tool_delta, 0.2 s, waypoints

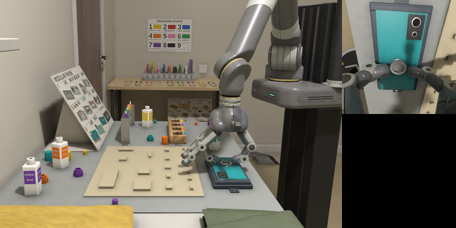R 171 371 973, -1 100 1, -100 -1 -3, 33, tips 0 -29 158, 30 124 157, 0 27 160, -30 122 159. Camera 407, 0 23 97, 100 -2 0

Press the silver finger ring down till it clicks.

R500500491500500500501t500500500i500500500m500499500r500503497
